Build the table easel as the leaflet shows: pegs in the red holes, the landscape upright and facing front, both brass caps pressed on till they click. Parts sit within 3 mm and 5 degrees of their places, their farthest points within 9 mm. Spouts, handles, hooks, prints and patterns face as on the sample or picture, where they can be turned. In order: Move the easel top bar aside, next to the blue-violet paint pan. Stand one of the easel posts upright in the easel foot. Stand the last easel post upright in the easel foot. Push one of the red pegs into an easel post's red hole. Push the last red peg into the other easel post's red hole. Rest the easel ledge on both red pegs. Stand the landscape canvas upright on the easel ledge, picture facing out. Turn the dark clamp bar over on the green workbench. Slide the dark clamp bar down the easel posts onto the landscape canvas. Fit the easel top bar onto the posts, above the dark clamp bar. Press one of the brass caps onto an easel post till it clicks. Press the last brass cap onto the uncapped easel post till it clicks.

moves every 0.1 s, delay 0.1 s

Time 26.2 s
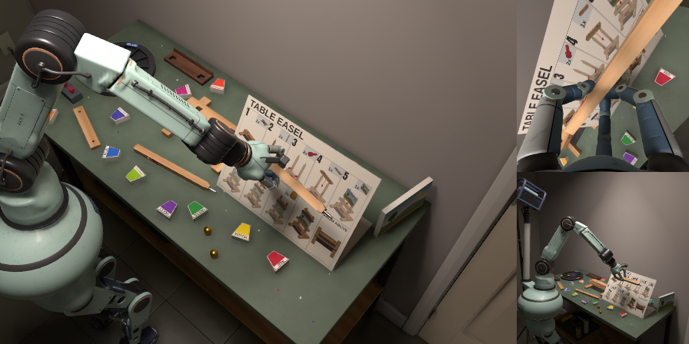C554 R506762437553580527443558442013t500479646i506509642m493508641e404660430

R506466540507504493500
R508469542505504492500
R508473546503504491500i495485493
R508482549499504491500
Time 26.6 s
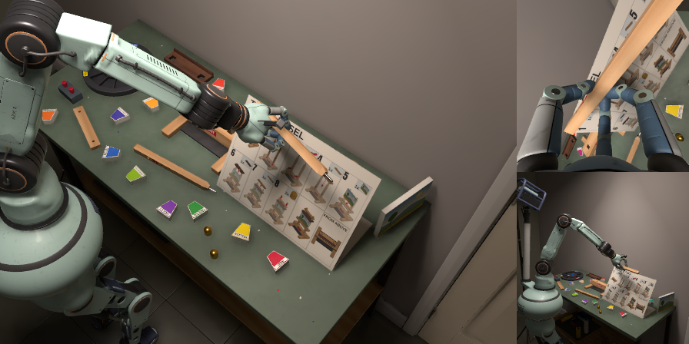C554 R510747454564571530446569452013t500479646i506509642m493508641e396656436

R507490551495503491500
R506499552491503491500
R503505549487503490500
R499507547484503491500
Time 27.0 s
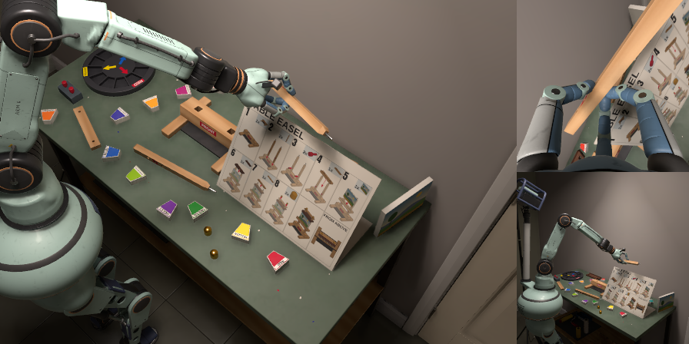C554 R513743476575563522453572449013t500479646i506509642m493508641e395656443

R494508543484502491500i496484493
R489510538484502492500
R486510536483503493500
R482512533482503494500
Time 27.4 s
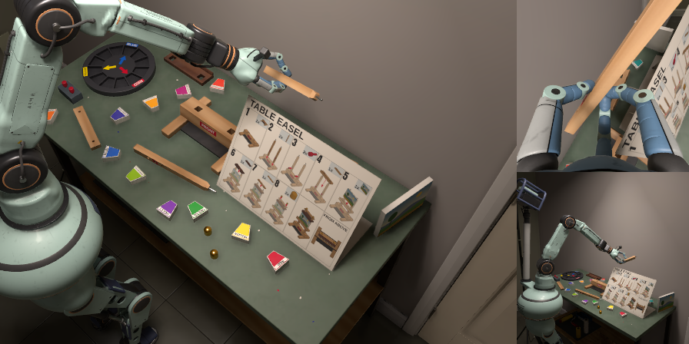C554 R511746494583556504461564434013t500479646i506509642m493508641e398661455

R480513528483504495500t500514494i502488498m498495500
R479515523483505496500
R478517518482505497500t500516493
R480517512483506498500t500516492i500487496m500493498
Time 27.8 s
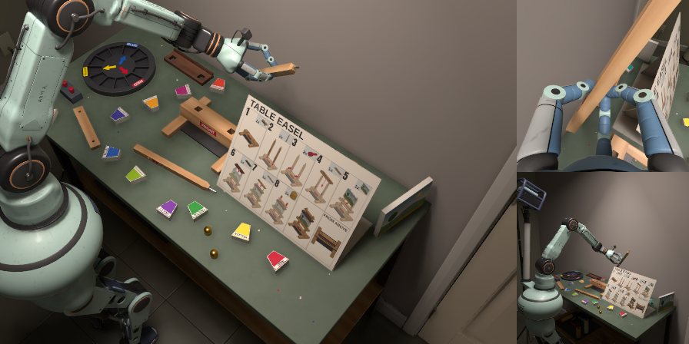C554 R502752506587547485461548421014t500478646i507509642m492509642e399667469

R481518508483507498500m499493499
R481519505483507497500
R481519504483507496500
R481518502483507495500
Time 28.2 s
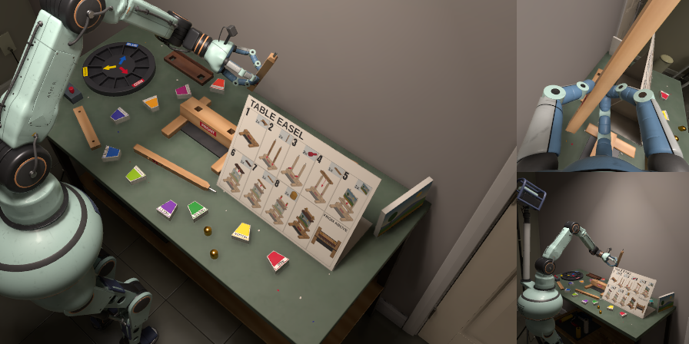C554 R493759510586537466454528415014t500478646i507509642m492508642e400676481

R481517501483508495500t500517492i499486496m500493498
R481517500484508495500t500518491i498485495m502492497
R480517500484507494500t500517492i499486496m500493498
R479517500485506493500i501487496m499493499
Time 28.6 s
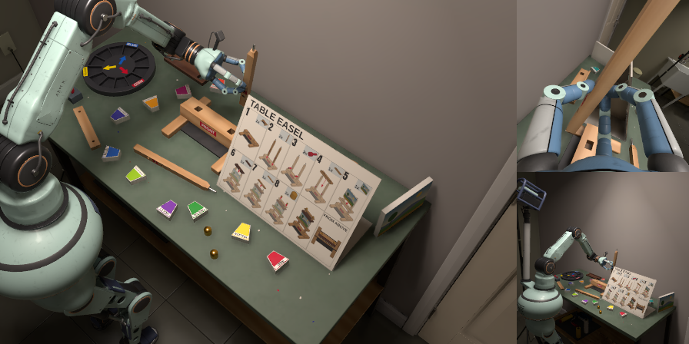C554 R485766510584520449446510416014t500478646i507509642m493508642e401689493

R480517500486505494500
R484518500489504495500m498494499
R489517499493503497500
R495510499497502498500
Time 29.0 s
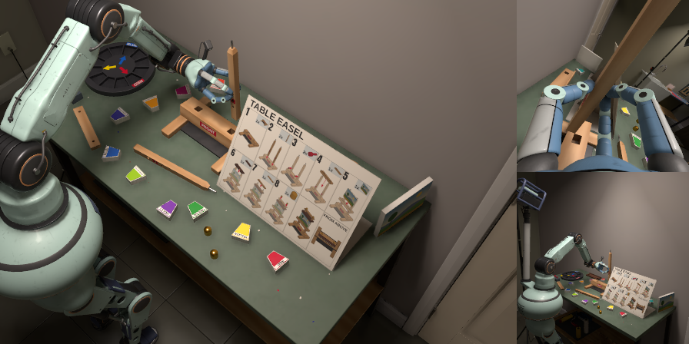C554 R476773509581501441441498419014t500478646i507509642m492508642e401702502

R499503499i500486496m499493499
R500500500500500500500
R500500500
hold
hold
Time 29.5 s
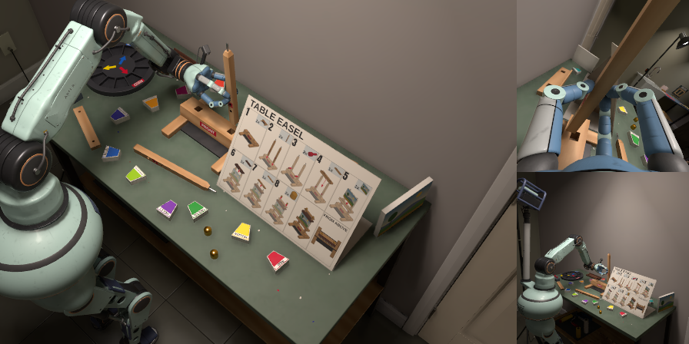C554 R475776509580498439439497421014t500478646i507509642m492508642e401705503

Rt500518491
hold
hold
R500501500500500501500
R501503499499500503500
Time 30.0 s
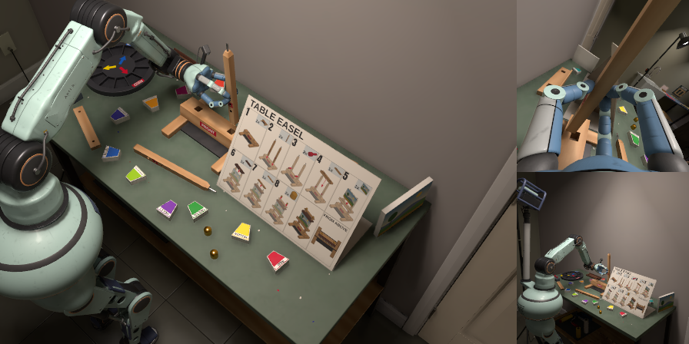C554 R475776509580498439439497421014t500479646i507509642m492509642e401705503

R501504498497500504500
R501504498497501505500
R501504498497501505500
R501504498498500504500
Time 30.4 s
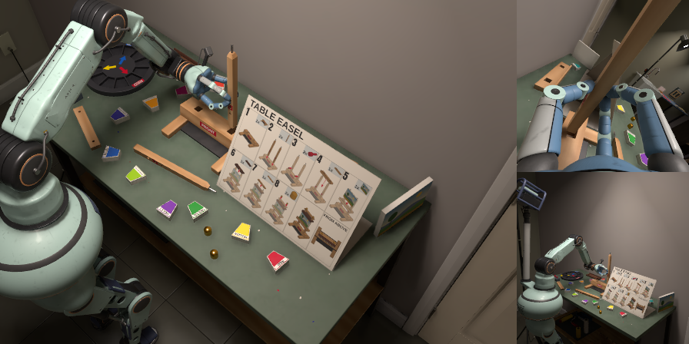C554 R475778508579501439439490421014t500479646i507509642m492509642e402705503

R500505498498500503500
R500505499
R500505499500500501500t500520489i497484494m501491497
R500505499t500522489i495483493m504489496
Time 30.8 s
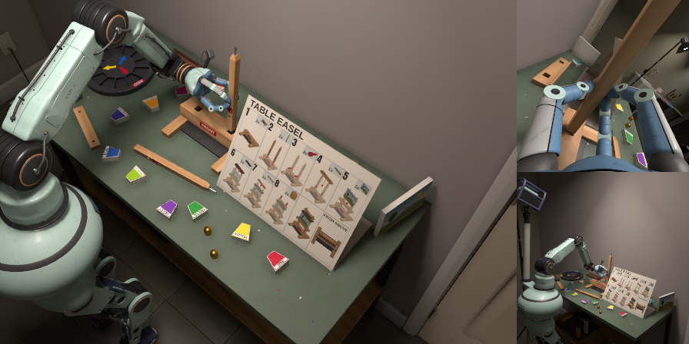C554 R475780508579502439440486422014t500479646i507509642m492509642e402706503

R499505499t500523487i492481490m506488494
R499505500t500522488m506488494
R500505500
R500506500t500522489m505489495
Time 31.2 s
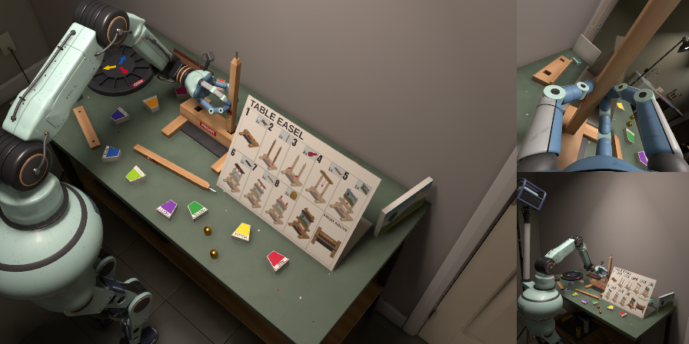C554 R475782507579503439440486421013t500479646i507508642m494508641e402707504

R499507499
R500499500m502490496
hold
hold
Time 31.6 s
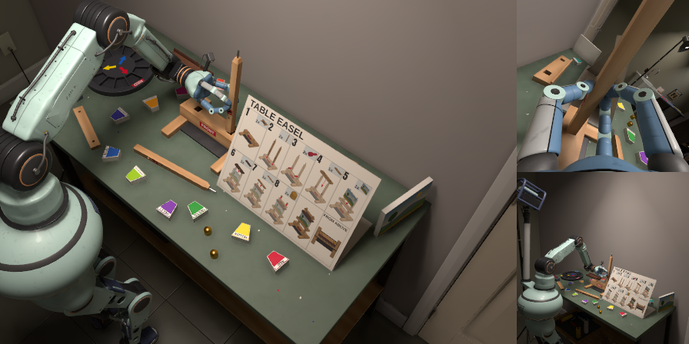C554 R475782507579503439440486421012t500479646i508507642m495507641e403708504

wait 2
Ri492483491m501489497
Rt500523488i491482490m502489496
hold
R499501500500500499500
R497502500499500498500
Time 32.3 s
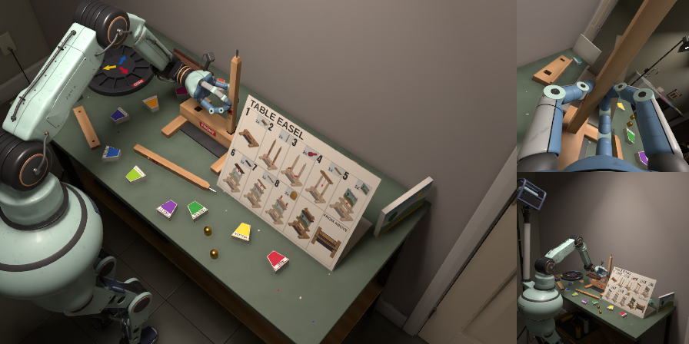C554 R475782507579503439440486421012t500479646i507507642m495507641e403708504

R497504500499500498500
R498506500
R498508499500500499500
R498510499
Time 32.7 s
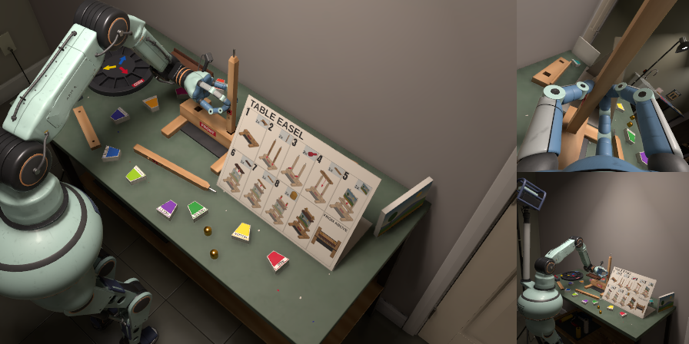C554 R474782508579500439439487422012t500478646i508507642m495507641e402709505

R498512499t500522489i485489488m510490491
R498514499
R498516498
R498517497
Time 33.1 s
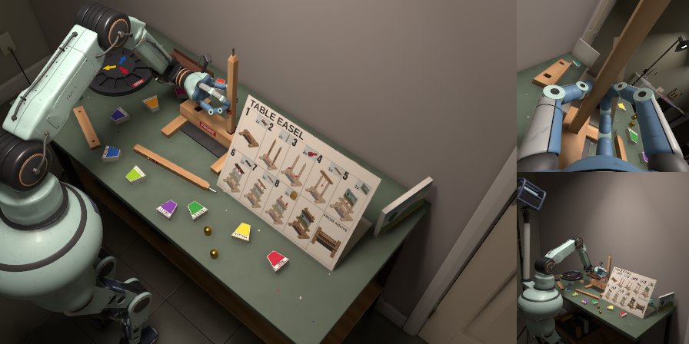C554 R474783508579498439439490421011t500478646i508507642m497507640e403711505

R499513499
R499512499
R499512499m506489493
R499511499
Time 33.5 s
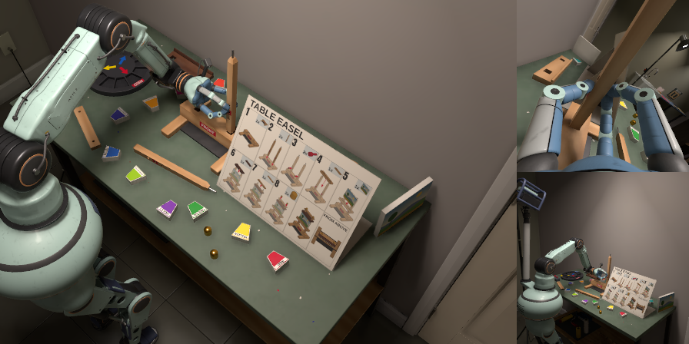C554 R474787507579499439439489421013t500478646i509508642m499508639e403713506

R498512498
R498512498
R499509499i485488489
R499511499
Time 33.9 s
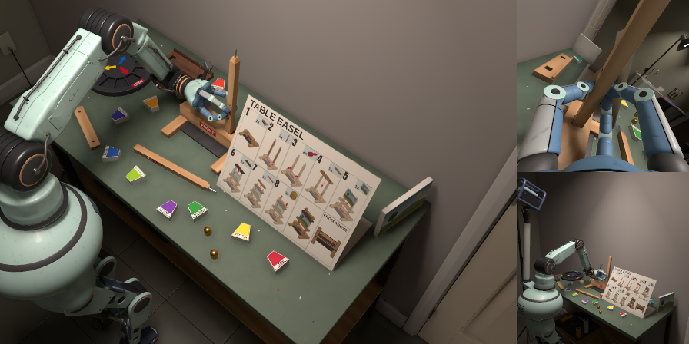C554 R474789507579499439439489421011t500479646i508508641m498508639e403715506

R499512499
R499514499
R498516499
R498517499
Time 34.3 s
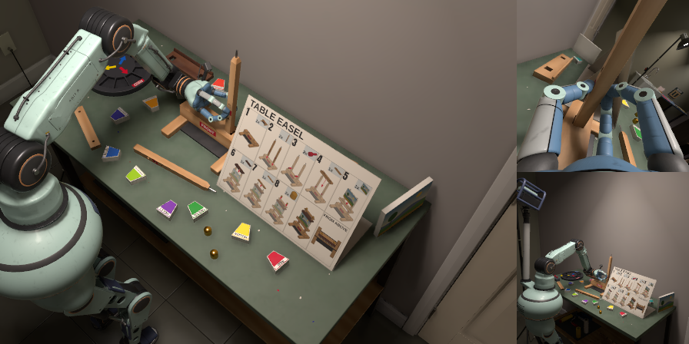C554 R474790507579498439439490421012t500478646i509508642m499508639e404716507

R498512499
R498513498
R499513499i482488487
R498513499i480488486
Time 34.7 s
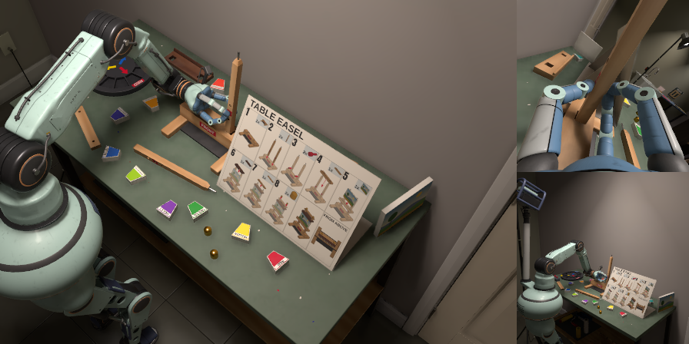C554 R473794506579499439439489421014t500478646i512508644m501508638e404719507

R498514499
R498514499
R498513499
hold
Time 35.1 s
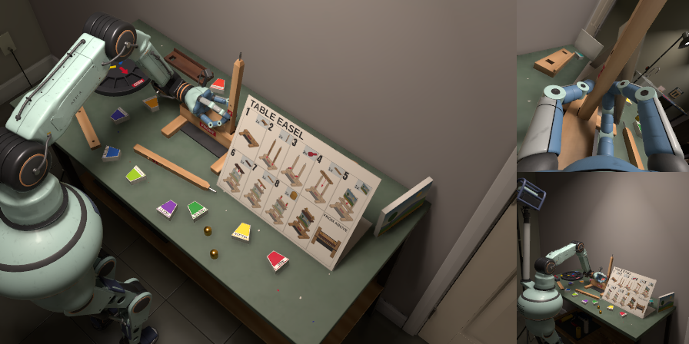C554 R473797506579499439439489422014t500479646i513508644m501508637e404721508

hold
hold
R499503499499500501500
R500501499500500500500
R500501500
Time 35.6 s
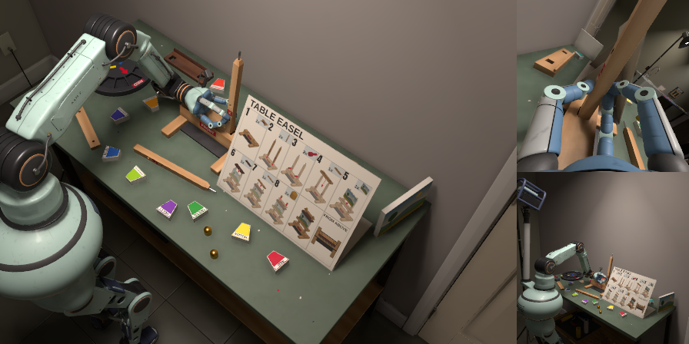C554 R473796506579499439439489422013t500479646i512508644m501508637e404721508

hold
hold
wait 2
R500500499
R500499499
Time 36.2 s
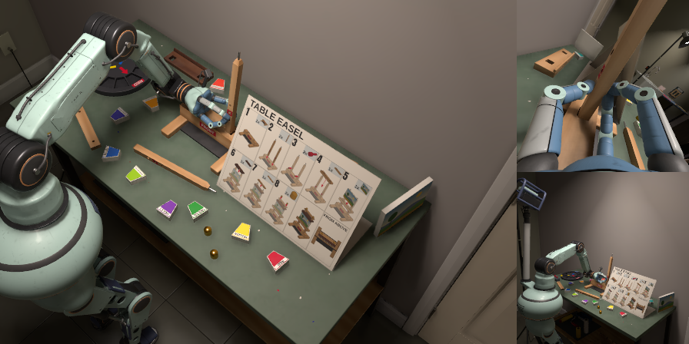C554 R473796506579499439439490422013t500479646i511508644m500508638e404721507

R500498499
R501498498
R502500497
R501502498i483487487m506489493
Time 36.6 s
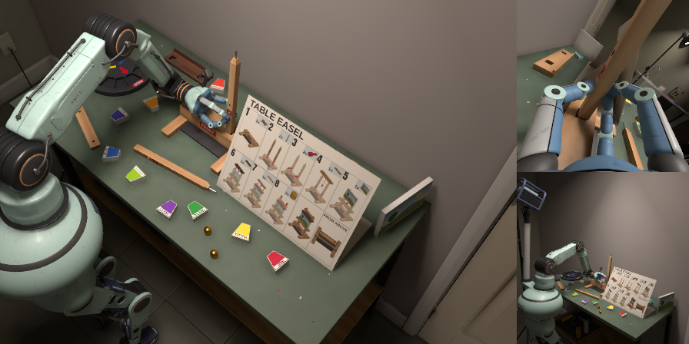C554 R474795505579499439439489421013t500479646i511508643m500508638e404720507

R500503499
R500505499
R499506499
R500500500500500500500
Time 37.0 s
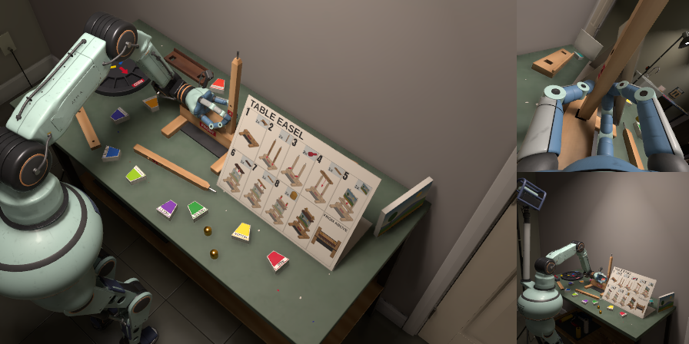C554 R474796505579499439439490421013t500479646i511508643m500508637e405720507

hold
hold
hold
hold
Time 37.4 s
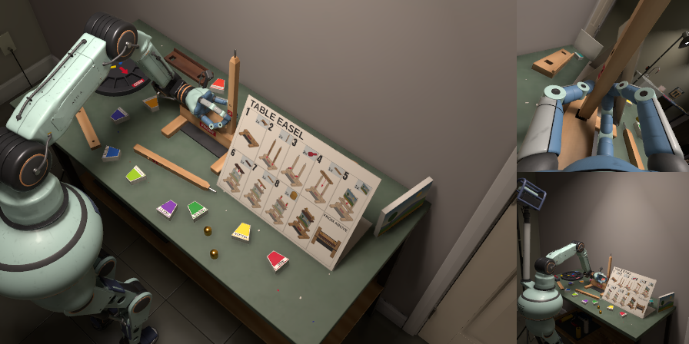C554 R474796505579499439439490421012t500479646i511508643m500508638e405720507

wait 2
R500499499
R500498499
R500498501499502500500i484487488
R499499504499504500500
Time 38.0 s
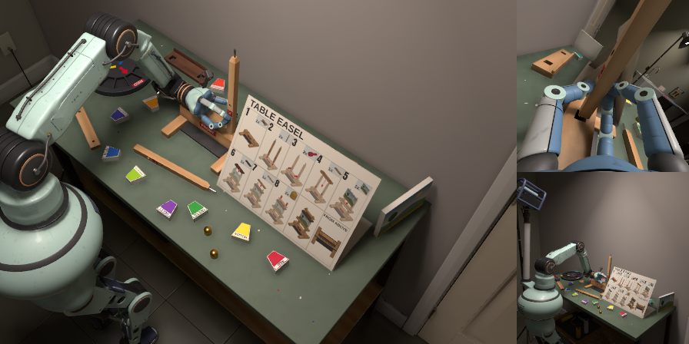C554 R474795505579499439439489422012t500479646i510508643m500508638e405720507

R498501505500503500500
R499502502
R500503500
R500504499
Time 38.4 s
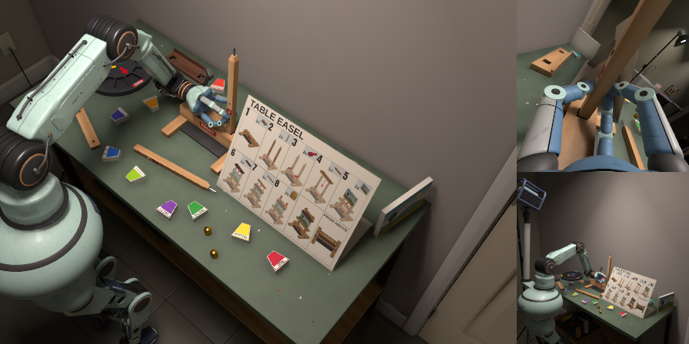C554 R474796506577498436436489424012t500479646i510508643m500508638e404722508

R500504500
R499504500t499521489i485487489
R499504499
R500500500
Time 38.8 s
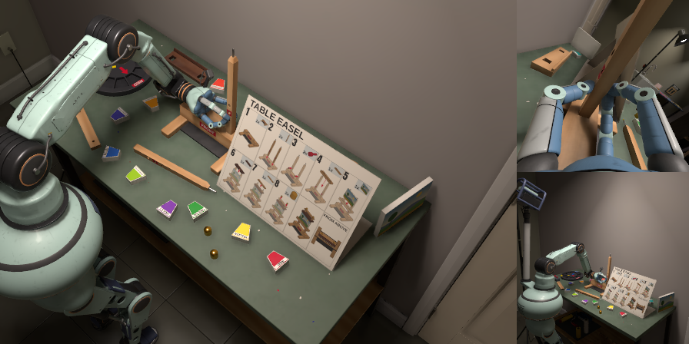C554 R473797506577498436436489424012t500479646i511508643m500508638e404723508

hold
Rt499521489m507488492
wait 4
R500501499
R500504499500500501500t499521489i486487490
R500506499
R499507498
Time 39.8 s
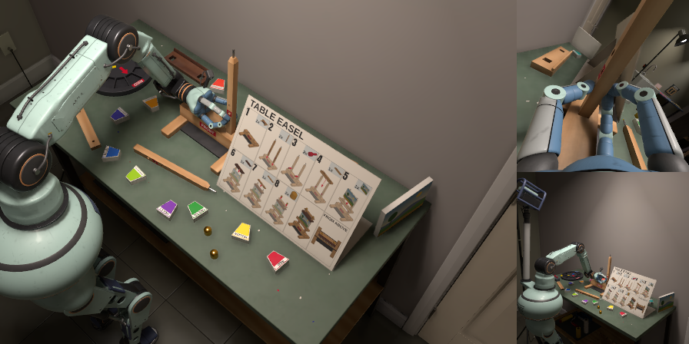C554 R474797506577498436436489424012t500479646i510508643m500508638e405723508

R499507498t499521490m507488492
R499506499t499521490i486487490
R499505499t499521489
Rt499521489
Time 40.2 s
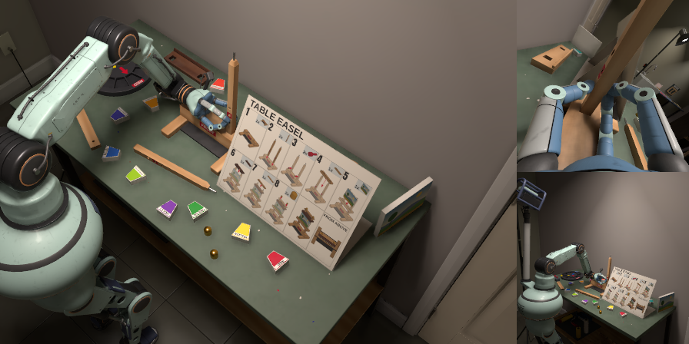C554 R473799506577499436436489424012t500479646i511508643m500508638e405725508

Rt499521489
Rt499521489
R500502499t499521489m508489491
R500501499500500500500t499521489
R500499499t499521489i487487490
Rt498521489
Rt499522489i488487491m504490495
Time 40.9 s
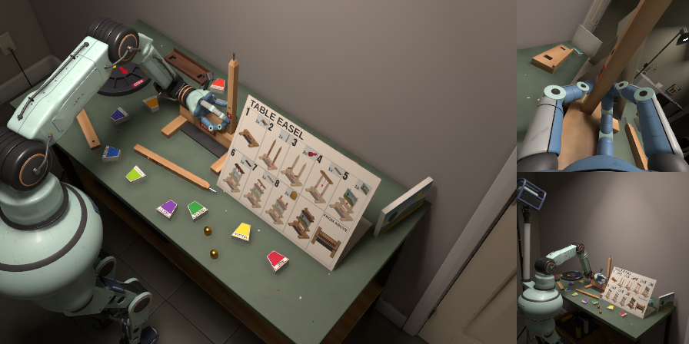C554 R473799506577499436436489424012t500479646i510507643m500508638e405724508

Rt499522489
Rt499522489m506490494
Rt499522489
Rt499522489
Rt499522489i488486491
Rt499522489
Rt499517492i490491493m505493495
Rt500506498i497496498m502497499
Rt500499500i501500500m499500500
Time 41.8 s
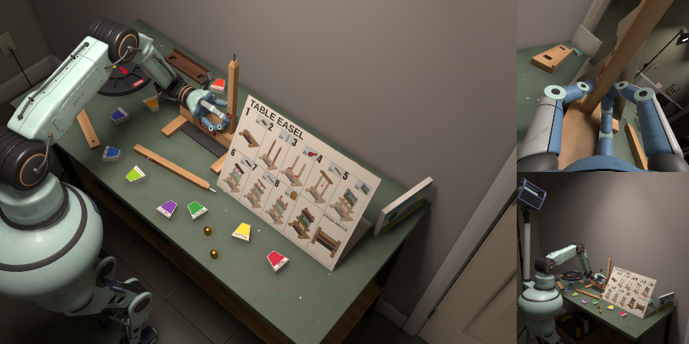C554 R473799506577499436436489424013t500479646i511508643m500508638e405724508

Rt500497500i503501500m497501500
Rt500496500i504502500m496502501
Rt500495499i510505501m486505505
Rt500495500i511505502m483504507
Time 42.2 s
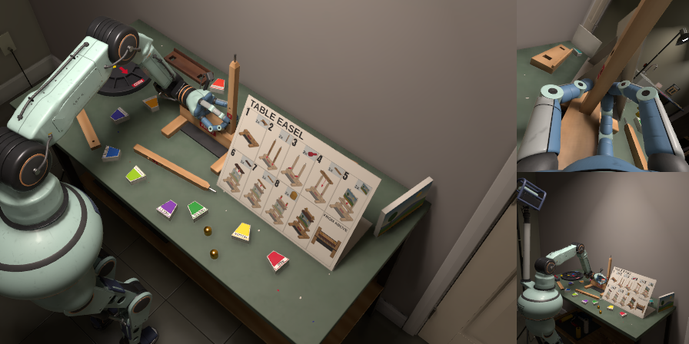C554 R473799505577499436436489424020t500474646i514510644m496510639e405724508

Rt500499500i508503502m485505506
Rm487503505
Rm488501503
Ri501500501m489500502
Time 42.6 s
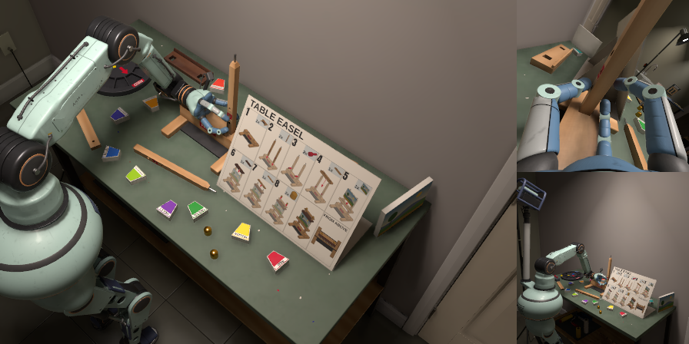C554 R473799505577499436436489424038t500472646i523513646m479516646e405724508

Rm492499501
Rm494498500
R500500501
R501494502m497497500
R501486503m498497500
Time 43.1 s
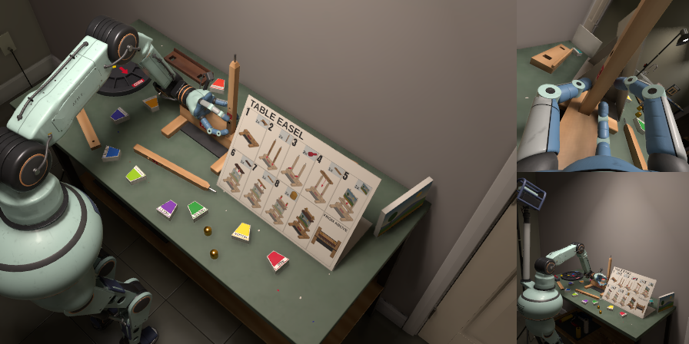C554 R473799505577499436436489424042t500472646i524514647m473516647e405724508

R501479503m500497500
R502476502m504499500
R502478502m505500499
R501483502
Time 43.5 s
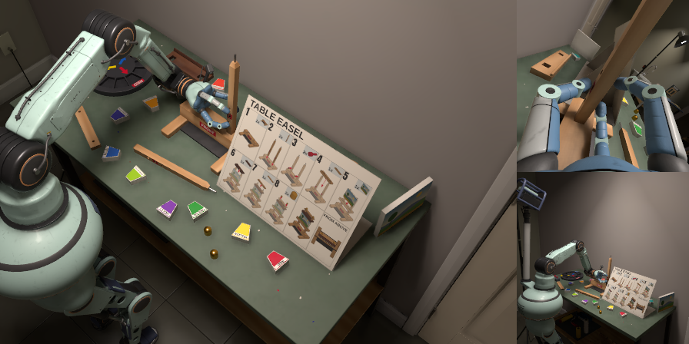C554 R474791507577499436436489424042t500472646i524514647m472513647e404717507

R501490501
hold
hold
hold
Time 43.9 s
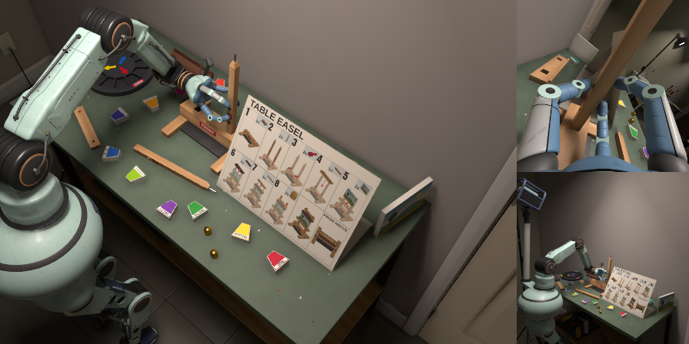C554 R474786507577499436436489424040t500472646i524514647m475513646e403714506

Rt500511500i491495500m510495500
Rt500505499i493496498m507497498
Rt500503500i496498500m503499500
Rt500503499i497498499m502498499
Rt500513495i488492494m512492494
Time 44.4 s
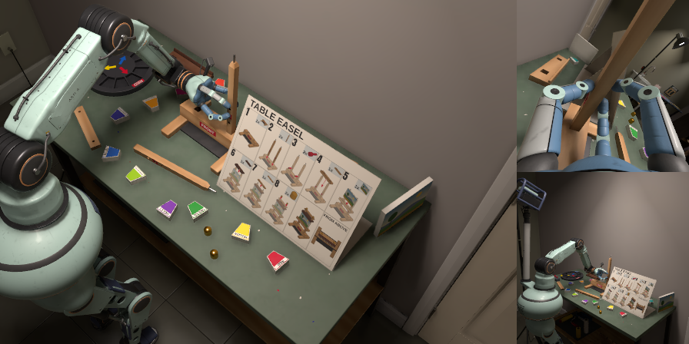C554 R474786507577499436436489424028t500477646i518511646m481511646e403714506

Rt500520491i478487487m522487487
Rt500523488i476485484m524485484
Ri484485488m516486488
Rt500521489i491486492m509486493
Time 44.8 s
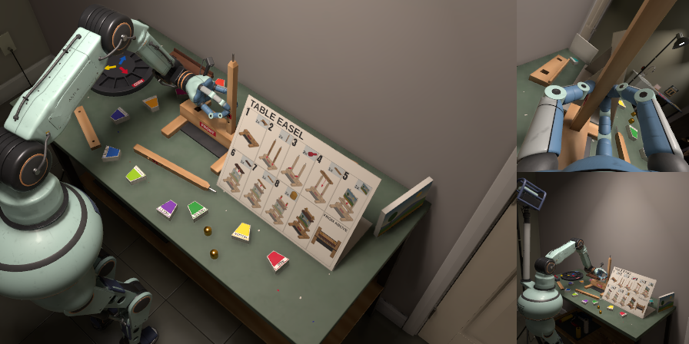C554 R474786507577499436436489424013t500480646i507509642m493509641e403714506

Rt500520490i494486494m506486494
Ri495486495m505486495
Rt500519491i496485495m504486495
Ri497486495m503486496
R500501500t500518491i499486495m501487496
R500503500t500518491i500487496m499487497
R500506500t500518492i502487498m498488498
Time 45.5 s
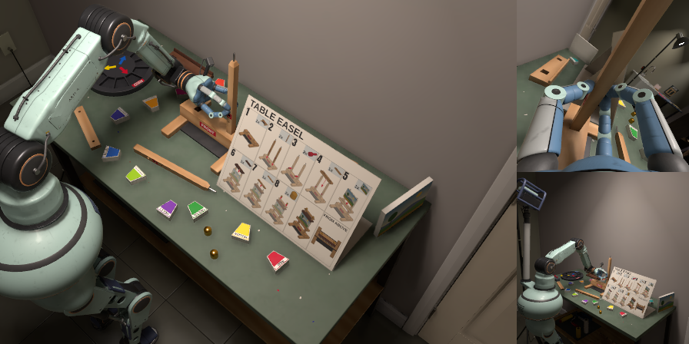C554 R474786507577499436436489424013t500479646i507508643m493508642e403714506

R499507499i502488498m497488498
R499507499i502488498m496488499
R499507499i502489498m495488499
R500507499t500518491i503489498m495489499
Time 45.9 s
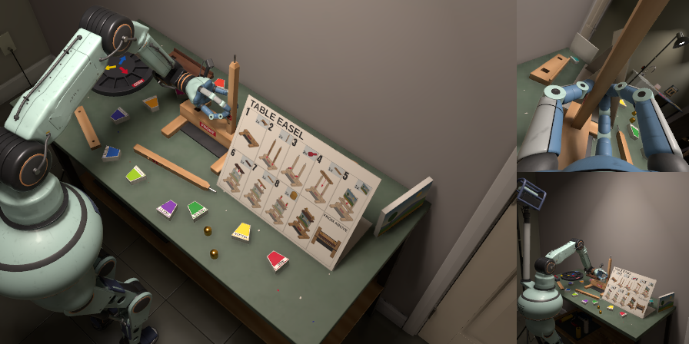C554 R474788507577499436436489424013t500478647i509507643m493507642e404715506

R500507499i503490498
R500507499m494490499
R499507499t500518492
R499508499t500519491i502489498m495489499
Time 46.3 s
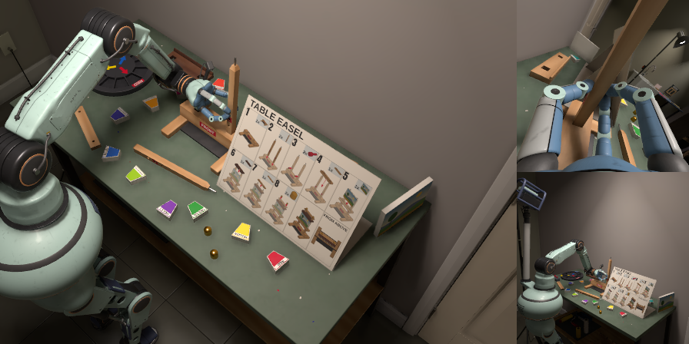C554 R474790507577499436436490424014t500477647i509507643m493507642e404717506

R499508499
R500507499t500520490i501488497m496488498
R500509498
R500510498t500518492i489493492m507493494
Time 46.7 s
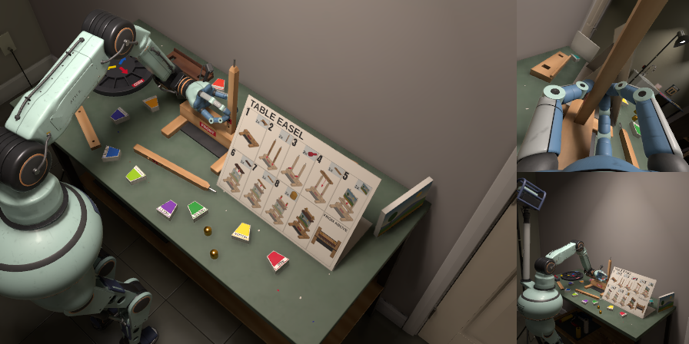C554 R474792507577498436436490424014t500477647i510507644m493507642e404718507

R501500500500500500500t500519492i487492492m507492494
R501497500500500501500t500520492i486491491m506492495
R500497500i490490493m505490495
Ri491489493
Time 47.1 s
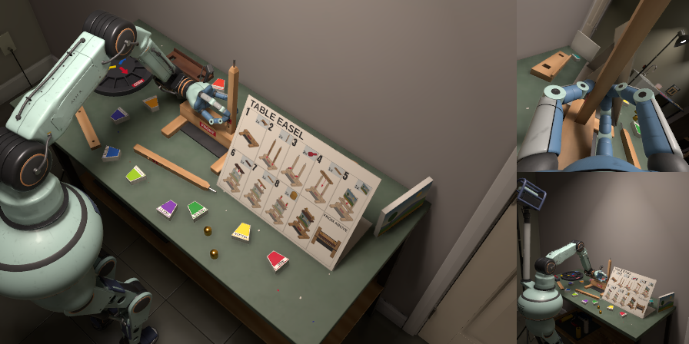C554 R474792506577499436436490424013t500478646i508508643m495509641e404719507

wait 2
Rt500515493i493492494m506493495
Rt500506498i498496498m502496498
R499499499499501500500t500499500i501500500m499500500
Rt500497500i503501500m498501500
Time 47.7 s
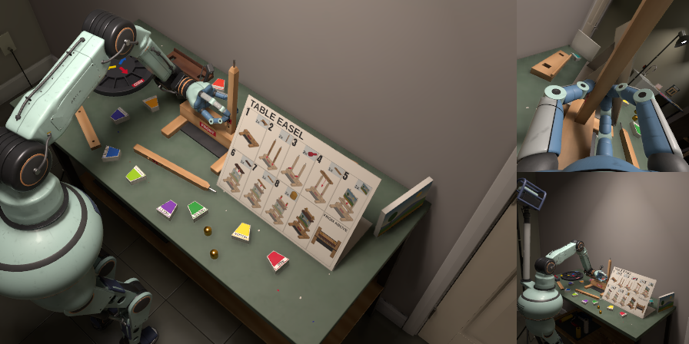C554 R474792507577499436436489424014t500478647i508509643m494509641e404718507

Rt500496499i504502500m496502500
R500500500t500487499i518508502m482508503
Ri518507503m481507504
Rt500494500m484505504
